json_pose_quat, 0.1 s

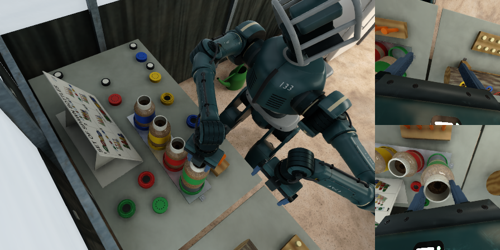R 508 85 244, -1 -1 -100, -35 94 0, 54. L 369 278 242, 0 0 -100, 0 100 0, 110. Base. Camera 798 262 996, -39 -36 -85, -80 59 12
{"right": {"position": [0.508, 0.085, 0.244], "rotation": [0.007, 0.177, -0.984, 0.003], "gripper": 0.054}, "left": {"position": [0.369, 0.278, 0.242], "rotation": [0.000, 0.001, -1.000, 0.000], "gripper": 0.110}, "base": [0.000, 0.000, 0.000]}

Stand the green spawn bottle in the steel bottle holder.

{"right": {"position": [0.507, 0.084, 0.208], "rotation": [0.007, 0.180, -0.984, 0.003], "gripper": 0.040}}
